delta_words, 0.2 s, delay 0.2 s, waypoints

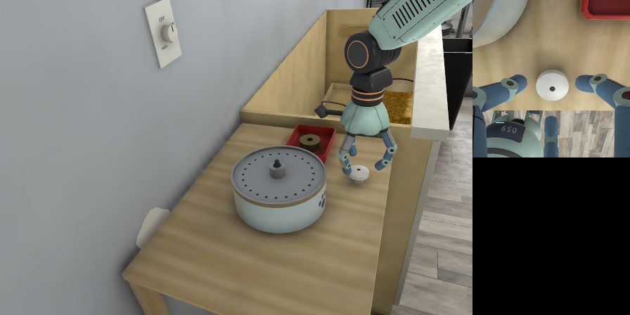R 218 476 619, -1 100 0, 81 1 58, 64, tips 0 -40 146, 34 20 146, -34 20 147. Base. Camera 1373, -7 57 82, 99 13 0

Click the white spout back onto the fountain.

R down 23 away 1 tipaway 0 close 11t500507500i496497500m505497500 B499500500
